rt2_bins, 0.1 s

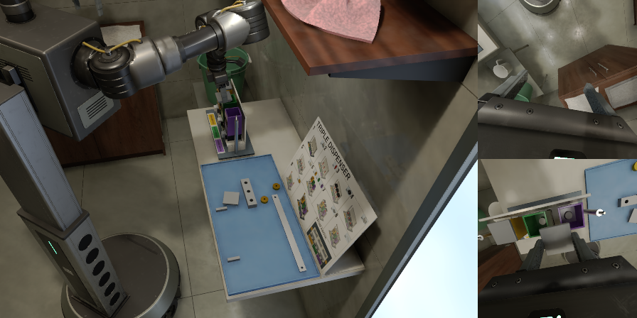R 517 -294 1078, 9 -10 -99, -74 -67 0, 55. L 540 331 1260, 0 0 -100, 0 100 0, 110. Camera -493 -888 1941, 62 32 -72, 47 -88 1

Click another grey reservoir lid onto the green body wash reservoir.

0 139 130 123 128 128 128 154 128 128 128 128 128 128 0
